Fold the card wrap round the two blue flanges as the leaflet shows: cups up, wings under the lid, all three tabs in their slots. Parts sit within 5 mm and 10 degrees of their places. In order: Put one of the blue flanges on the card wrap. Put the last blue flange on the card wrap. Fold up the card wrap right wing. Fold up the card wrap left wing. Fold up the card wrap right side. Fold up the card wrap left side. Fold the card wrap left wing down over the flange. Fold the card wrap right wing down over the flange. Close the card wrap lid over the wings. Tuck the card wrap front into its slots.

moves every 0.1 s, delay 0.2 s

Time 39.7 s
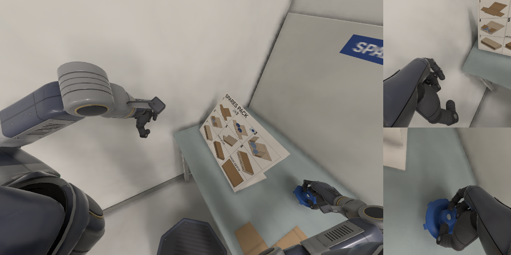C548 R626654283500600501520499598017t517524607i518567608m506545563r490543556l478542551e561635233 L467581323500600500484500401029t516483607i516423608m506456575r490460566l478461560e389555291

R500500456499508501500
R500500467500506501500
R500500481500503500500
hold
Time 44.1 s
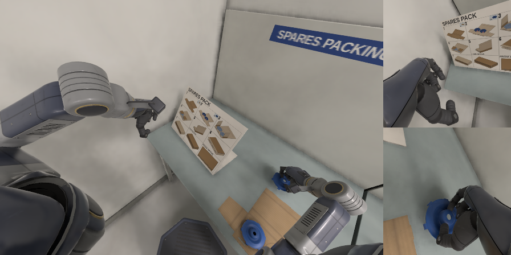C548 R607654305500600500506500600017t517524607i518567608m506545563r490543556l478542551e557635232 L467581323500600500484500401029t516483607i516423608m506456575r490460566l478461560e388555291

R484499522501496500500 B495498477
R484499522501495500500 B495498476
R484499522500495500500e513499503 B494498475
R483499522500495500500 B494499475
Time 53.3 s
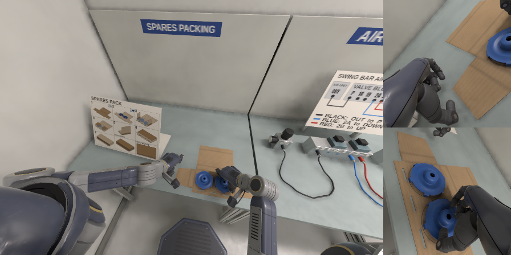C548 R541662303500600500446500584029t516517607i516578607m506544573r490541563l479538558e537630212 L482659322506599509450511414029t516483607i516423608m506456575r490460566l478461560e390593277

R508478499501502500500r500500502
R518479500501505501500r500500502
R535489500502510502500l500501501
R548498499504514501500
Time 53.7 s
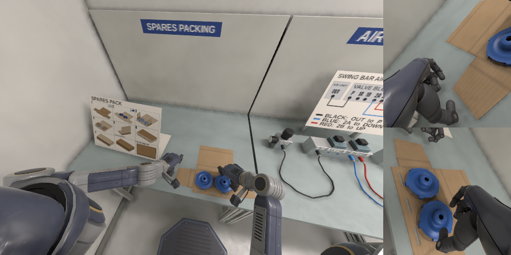C548 R545653303500600501449499586029t516516607i516578607m506544574r490540565l479538559e540631215 L482659322506599509450511414029t516483607i516423608m506456575r490460566l478461560e390593277

R552501498504516501500
R552502499504516501500
R551503500504516501500
R543507499503513501500
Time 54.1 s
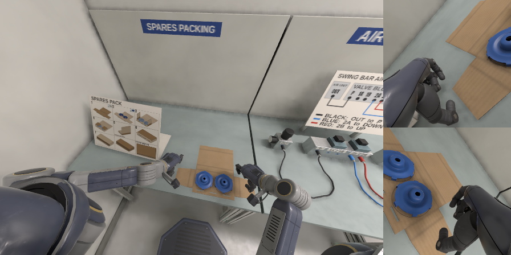C548 R566653304498600507470493595029t516516607i516578607m506544574r490541566l479539560e537631218 L482659322506599509450511414029t516483607i516423608m506456575r490460566l478461560e390593277

R527515499502508501500
R512518499
R504511499 L500499499
hold
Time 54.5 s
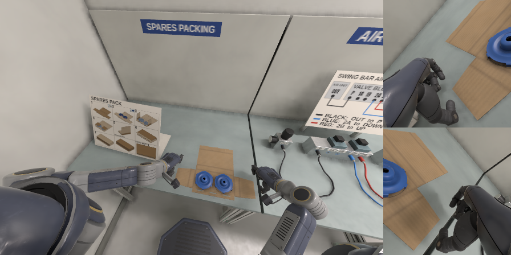C548 R579659304498599510483489598029t516516607i516578607m506544574r490541566l479539560e537632221 L481659322505599509450511414029t516483607i516423608m506456575r490460566l478461560e390593277

hold
R498504499500501499500 L502505499
R496509498e490497498 L503510500
R497511498 L503511499
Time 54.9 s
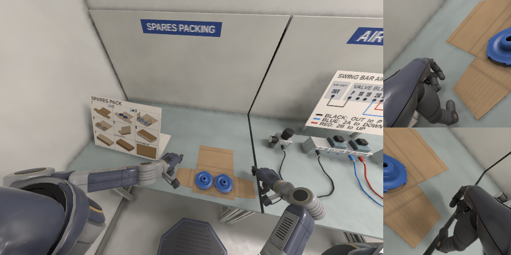C548 R579660304498599510484490598029t516516607i516578607m506544574r490541566l479539560e537632220 L482660322505599509450511414029t516483607i516423608m506456575r490460566l478461560e390594277

R499509499 L501509499
R500506500 L500506500500500501500
R500504499 L500503499
hold
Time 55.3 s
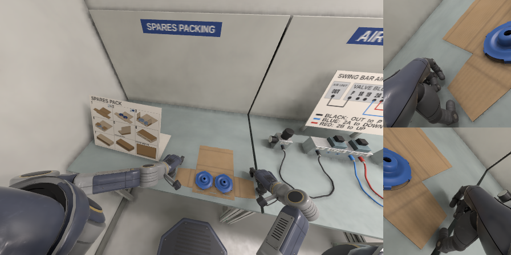C548 R578664304499599510484490598029t516516607i516578607m506544574r490541566l479539560e535631220 L482664322505599509450510414029t516483607i516423608m506456575r490460566l478461560e392597277

L500501499
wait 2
R499501500t501499500 L502501499
R497502500 L503501499
R496502500 L504501499
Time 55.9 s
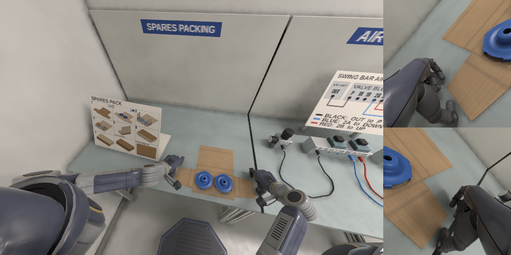C548 R578665304499599510484490598029t515517607i516578607m506544574r490541566l479539560e534631220 L482665322505600509450510414029t516483607i516423608m506456575r490460566l478461560e392597277

R496502500 L505501498t501501500
R496502500t502499500 L505501498t502501500
R496502500t503499500 L504500499
R497500500 L503499499
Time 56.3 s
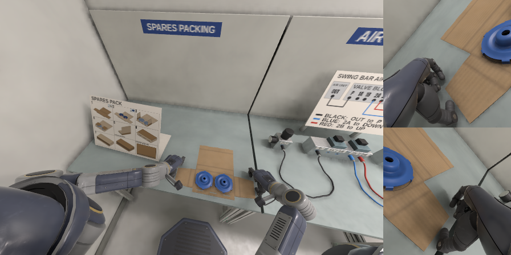C548 R577665304499600510484490598029t514517607i516578607m506544574r490541566l479539560e534631219 L484665322504600509450510414029t514483607i516423608m506456575r490460566l478461560e393598278

R497498500t505500500 L503497499t504500500
R497497500 L503496498t505500500
R497497499 L503495498
R497496499t506501499 L503495498t506500500
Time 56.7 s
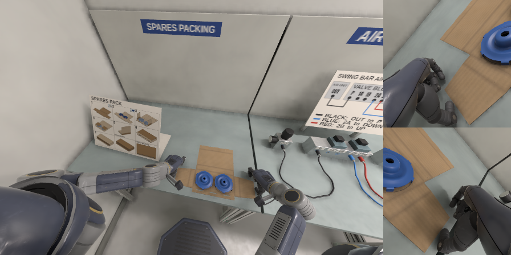C548 R577664304499600510484490598030t514516607i516578607m506544574r490541566l479539560e534631219 L484664322504600509449510414029t513484607i516423608m506456575r490460566l478461560e393598278

R497496499 L503495498
R497495500t507501499 L504494497t506500500
R496495500 L505494497
R495494500 L505493497t506499499
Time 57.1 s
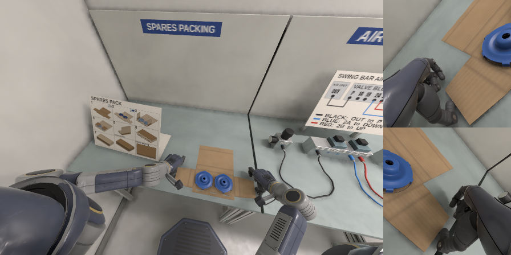C548 R577663304499599510484490598029t514517607i516578607m506544574r490541566l479539560e534631219 L484663322504600509449510414030t514484607i516423608m506456575r490460566l478461560e393597278

R495492500 L506491497t507499499
R494491500t507500499 L507490497
R493490500t507499499 L508489497
R491490501 L509488497t508499499
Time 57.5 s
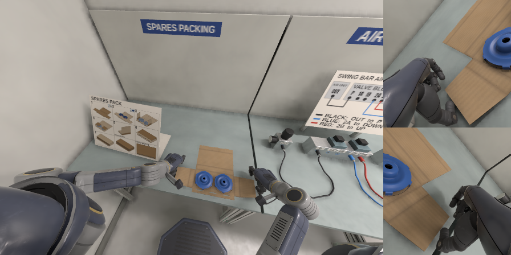C548 R577660304499599510484490598029t515517607i516578607m506544574r490541566l479539560e535631219 L484660322504600509449510414029t514484607i516423608m506456575r490460566l478461560e393596279

R489489502 L511488496500500499500
R487489502t508499499 L513487496e507502510
R487489502 L514488496t508500499
R486491502 L516490496
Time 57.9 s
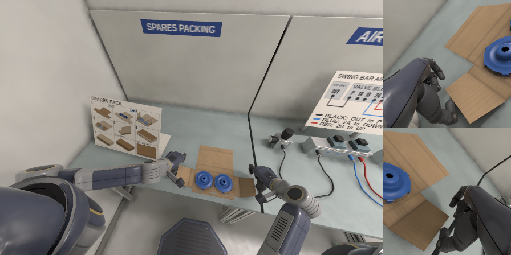C548 R574655305499599510484490598028t515517607i516578607m506544574r490541566l479539560e536631220 L487655321504599509449510415028t515483607i516423608m506456575r490460566l478461560e394595283

R484493502t506498500 L516492496
R484494502501502504500t505497500 L516493497499498496500t505502500
R485496502501504508500t504497500 L516495497499496493500
R487497502502505511500t503496500 L513496497498495490500
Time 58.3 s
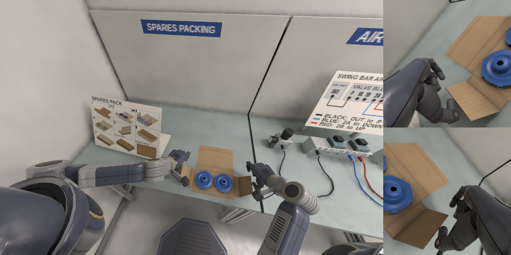C548 R569650306499599510484489598027t519518606i516578607m506544574r490541566l479539560e536631219 L492650320505599509449510414027t519481606i516423608m506456575r490460566l478461560e397598286

R490498501502506513500t501496500 L510497498497493487500t501503501
R494499500502508516500t500496500 L507498498497492484500t500503501
R497500499502508518500t499497500 L503499498496492483500t499503500
R500502499502508518500t498497500 L500501499495492483500t498502500
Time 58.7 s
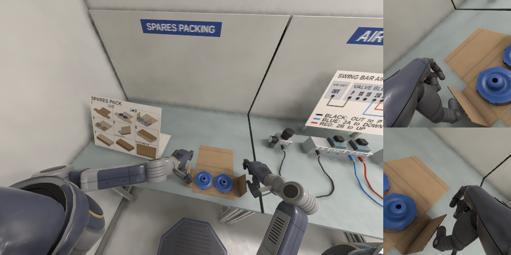C548 R564647307482598513494486599029t521516607i516578607m506544574r490541566l479539560e534631218 L497648319522597505459514410029t522483607i516423608m506456575r490460566l478461560e397603278

R502505499501508517500t497498500 L499504500495493484500t497501500
R503510499500507516500t496499499 L497509500495493485500t496501500
R504515499500506515500 L496515501494494486500t496501500
R504519499501504513500t498500499 L497519500496496488500t497500500
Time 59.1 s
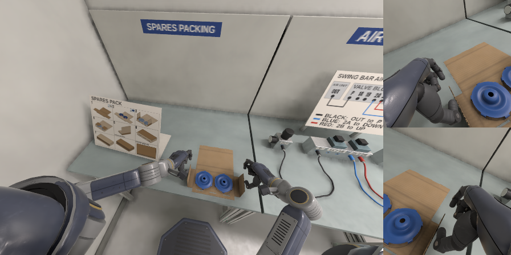C548 R563649307460590518510485598031t518515607i516578607m506544574r490541566l479539560e533631220 L498648320545589502473515405030t519485607i516423608m506456575r490460566l478461560e394606265

R503522499501502509500t499500499e495499505 L498522499498498492500t498500499
R501522498501501504500t499500499 L500522499499500496500
R499519499 L501519499t500500499
R497514500 L503514499t500500499
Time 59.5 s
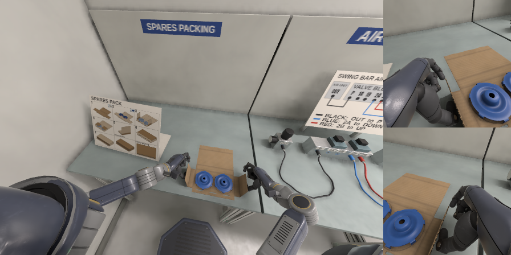C548 R564657307446582521517487598030t515516607i516578607m506544574r490541566l479539560e531630222 L497657320558582500481514403030t515484607i516423608m506456575r490460566l478461560e394608257

R496509500500500500500 L505508498
R496503499 L504502498t501500500
R496498499t501500499 L504498498
R496495500 L505495498t502501500
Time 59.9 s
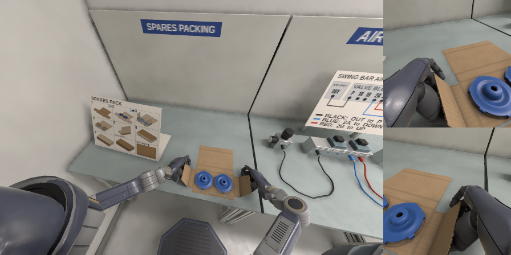C548 R562663307445581521517486598029t514516607i516578607m506544574r490541566l479539560e530630221 L499663319558581499480513403029t514483607i516423608m506456575r490460566l478461560e396611256

R495494500t503499500 L506493498t503501500
R494493500 L507493498t504501500
R493493501t504498500 L507492498500499499500
R492493501 L508492497t504501500
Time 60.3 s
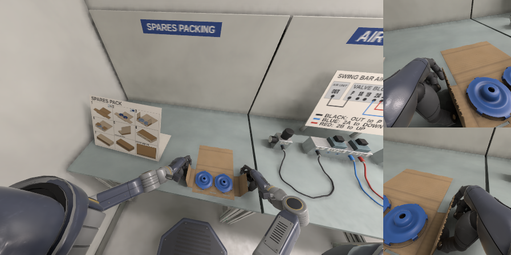C548 R561661308446581521517486598028t514517606i516578607m506544574r490541566l479539560e530629220 L500661319558582499480513403029t514483607i516423608m506456575r490460566l478461560e397611257

R493493500 L508493497500500500500
R495495500t503499500 L505495498
hold
L501499499
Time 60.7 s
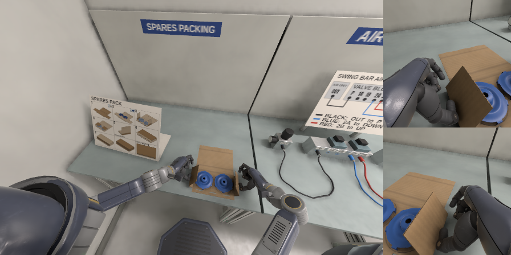C548 R558658308446581521517486598029t516516607i516578607m506544574r490541566l479539560e529629220 L503658319558581499480513403029t517484607i516423608m506456575r490460566l478461560e398612257

R500500499
hold
R501499499t500499499 L500498499
R504492499 L496492500
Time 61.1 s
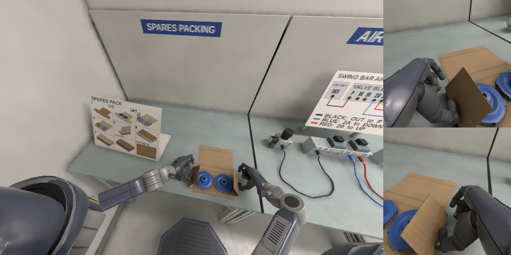C548 R558658308446581521517486598029t517516607i516578607m506544574r490541566l479539560e529629220 L503658319558581499480513403029t517484607i516423608m506456575r490460566l478461560e398612257

R507484499 L493485500500499500500
R502482500 L498482499t500500499e494493507
R494483501t499499499 L507482498
R484490502t499499500 L516489497
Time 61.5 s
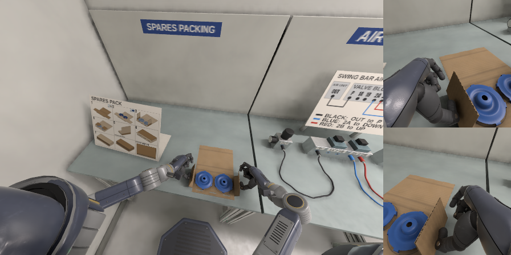C548 R560653308446581521517486598029t517516607i516578607m506544574r490541566l479539560e531630220 L501653319559581500481513403029t518484607i516423608m506456575r490460566l478461560e396609259

R479498502 L521498495t499501500
R480504502 L521504495t499501500
R483508502 L518507496
R487508502e491495496 L514509497
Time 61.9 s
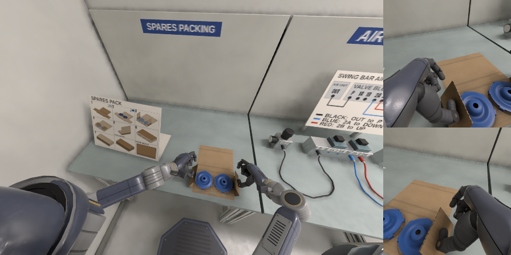C548 R553650309446581521517487598030t516516607i516578607m506544574r490541566l479539560e527628217 L508650318558581500481513403029t516483607i516423608m506456575r490460566l478461560e402615261

R491507501 L510508497
R495505500t500500499 L505504498
R499501499 L500501499
R508496497 L492496501
